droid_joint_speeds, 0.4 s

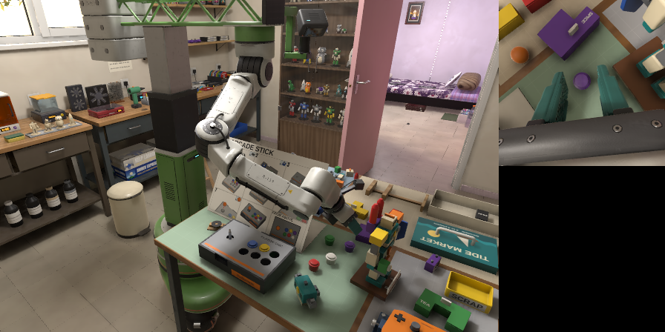R joints 88 69 -109 85 -72 50 -68, 780 -193 109, 38 49 -78, 79 -61 0, 39. Torso joints 513. Base. Camera 903 -1016 686, -46 78 -43, 86 50 -1

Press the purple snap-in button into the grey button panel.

[-0.13, -0.10, -0.01, -0.16, 0.04, 0.10, -0.29, 0.58, 0.000, 0.000, 0.000, 0.000]
